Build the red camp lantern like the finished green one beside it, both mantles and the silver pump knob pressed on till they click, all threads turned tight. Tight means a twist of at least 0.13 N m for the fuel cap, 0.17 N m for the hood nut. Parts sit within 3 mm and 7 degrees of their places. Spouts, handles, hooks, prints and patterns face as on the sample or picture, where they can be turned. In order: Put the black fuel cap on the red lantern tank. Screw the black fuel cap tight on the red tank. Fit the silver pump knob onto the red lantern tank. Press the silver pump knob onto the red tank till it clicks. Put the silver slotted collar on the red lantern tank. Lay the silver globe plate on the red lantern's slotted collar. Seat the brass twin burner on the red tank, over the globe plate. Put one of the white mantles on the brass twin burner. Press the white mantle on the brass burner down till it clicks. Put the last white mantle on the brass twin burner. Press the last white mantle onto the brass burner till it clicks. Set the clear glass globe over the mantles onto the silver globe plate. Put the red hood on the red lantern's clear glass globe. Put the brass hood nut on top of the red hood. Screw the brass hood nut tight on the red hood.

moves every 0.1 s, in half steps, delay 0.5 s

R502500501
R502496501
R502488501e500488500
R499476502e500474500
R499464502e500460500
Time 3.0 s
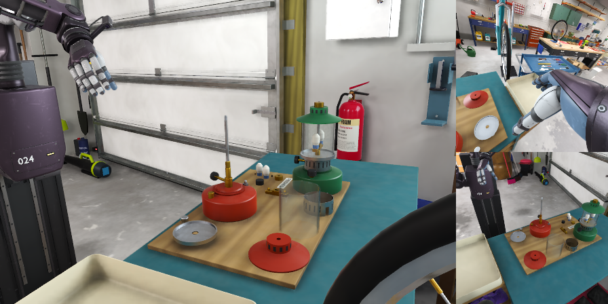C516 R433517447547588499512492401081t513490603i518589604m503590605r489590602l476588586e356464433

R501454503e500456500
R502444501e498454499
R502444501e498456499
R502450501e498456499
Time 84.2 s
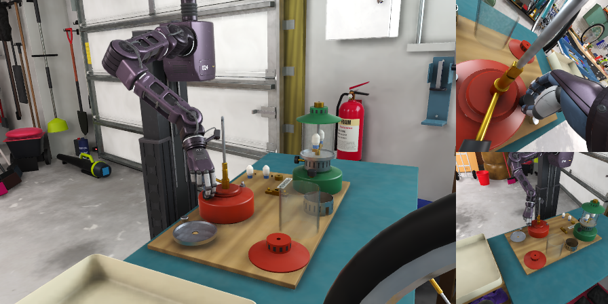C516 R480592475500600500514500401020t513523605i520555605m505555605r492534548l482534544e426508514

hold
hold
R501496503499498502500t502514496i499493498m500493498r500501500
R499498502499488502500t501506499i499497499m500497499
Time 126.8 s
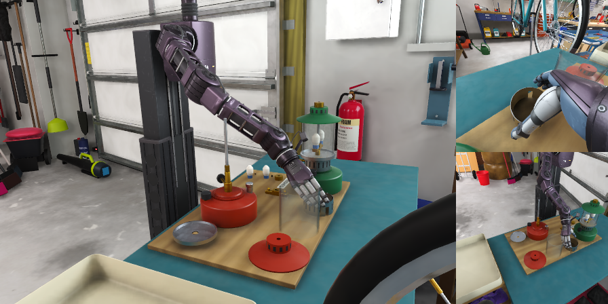C516 R557601482557582502504500400081t513485601i518593602m503594603r489594599l477592583e478528525

hold
Rt500505502i500496502m500494502r500497502l500493505
hold
Rt500505502i500496502m500494501r500497502
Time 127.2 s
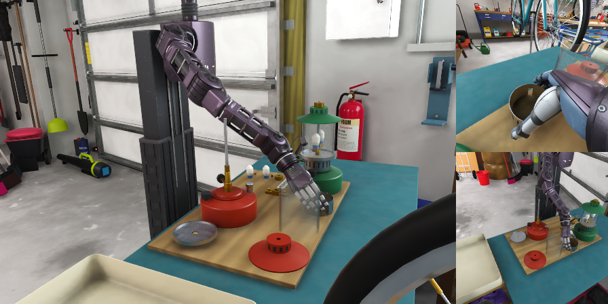C516 R557603482557582502504500400081t513485601i518593602m503594603r489594599l477592583e479530526

Ri500497502m500496501r500496502
Rm500494500r500496501
Rt500502501i500497501m500494500r500496501l500502499
Ri500496501m500495500r500495500l500503498
Rt500498499i500494500m500501500r500495500
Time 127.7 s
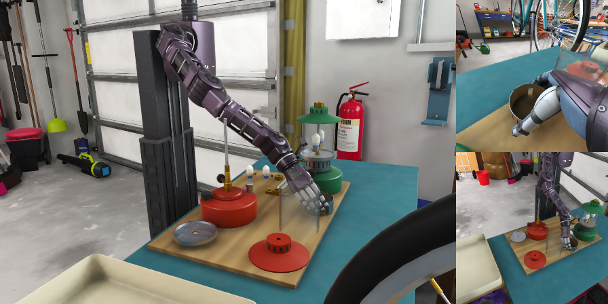C516 R557603482557582502504500400081t513490603i518589604m503588605r490591601l477585587e479530526

Ri500494500r500496500
Rt499504501i500499500m500498500r500494500l500499501
Rt500512503i500499501m500496500l499498501
Rt501518504i500495502m500494500
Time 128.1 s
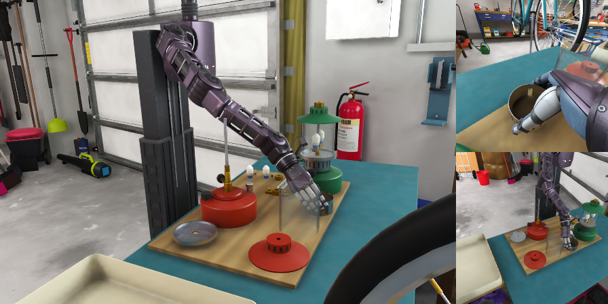C516 R557603482557582502504500400081t513490603i517586605m503584605r490586602l477587586e479530526

Ri500493502l500501500
Rt499517503i500488501m500491500l500505497
Rl500504498
Ri500489501l500499501
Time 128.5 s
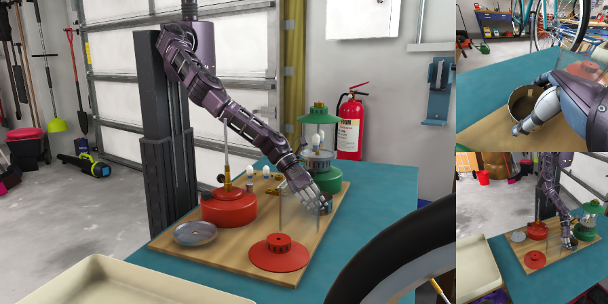C516 R557603482557582502504500400081t513490603i517584605m503584605r490581602l477585588e479530526

Ri500491501
R499496504l500499500
R499484504
R498466503500498500500l500504498
R490440512500488500500l500505497e459452457
R479418525500478500500e438436445
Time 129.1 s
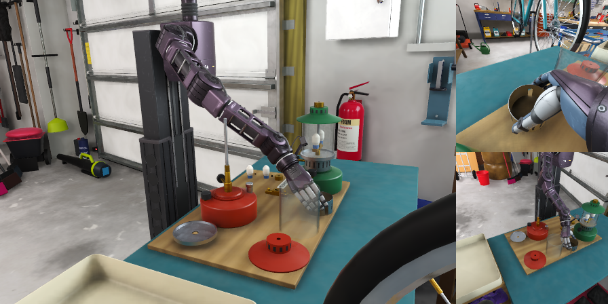C516 R557603482557582502504500400079t513491604i518582605m503583605r489581602l476585587e479530526

R469406537500470500500l500499501e424428445
R465402542500464500500l500498501e420426455
R466402545500462500500e425430465
R466402545500460500500l500501500e429430473
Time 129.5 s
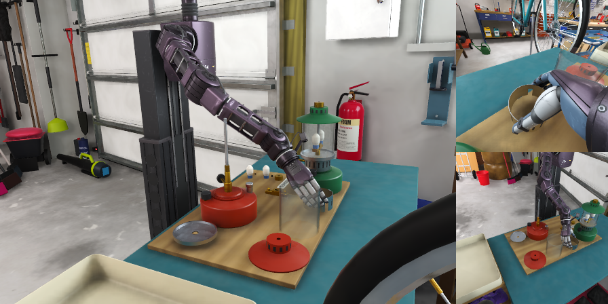C516 R556597483557582504507500400079t513491604i518582605m503583605r489581602l476589585e475525522

R469404544500460500500l500503498e434430481
R468408541500460500500
R472410539501460498500l500499501
R476420537502460501500l499498501
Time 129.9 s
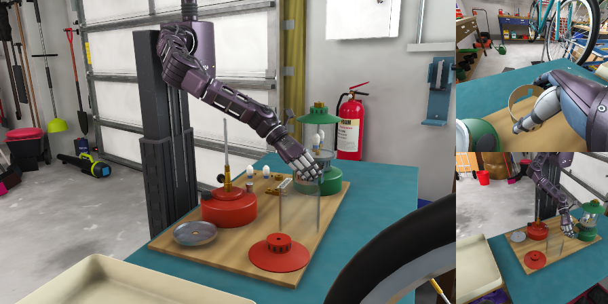C516 R549576492554582518532500405079t513491604i518582605m503583605r489581602l477586587e460511512

R483446530502460501500
R487474523500458500500l500502499
R483512522500460500500l500504498e496492499
R471540529500462500500
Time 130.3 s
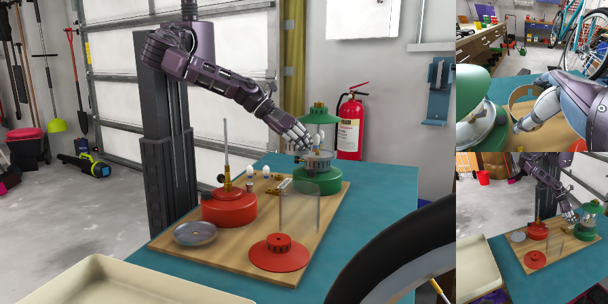C516 R543558500548582532556500417079t513491604i518582605m503583605r489581602l477586587e448498509

R459560538500462500500
R454564541499460497500l500499501
R450566544498460499500
R447568544498460499500
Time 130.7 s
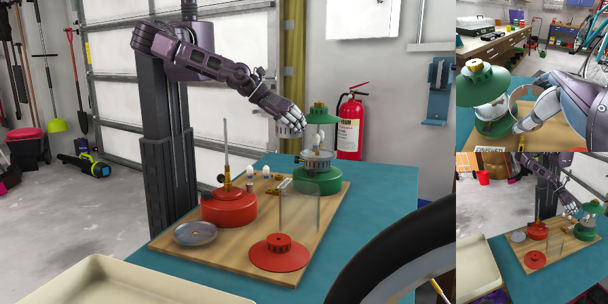C516 R540554504538582543575500433079t513491604i518582605m503583605r489581602l476588586e445492509

R446570546500460500500
R446572546500460500500
R444574549500460500500
R444574549498460499500
